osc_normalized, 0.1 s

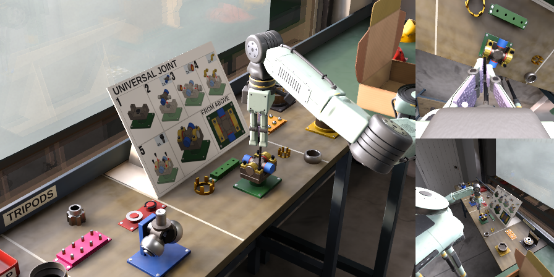R 621 98 166, 0 0 -100, -10 -99 0, 4. Base. Camera 497 1368 876, 17 -86 -49, -98 -20 0

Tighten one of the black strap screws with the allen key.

[0.000, -0.005, -0.001, 0.001, 0.000, -0.326, 1.00, 0.000, 0.000, 0.000]
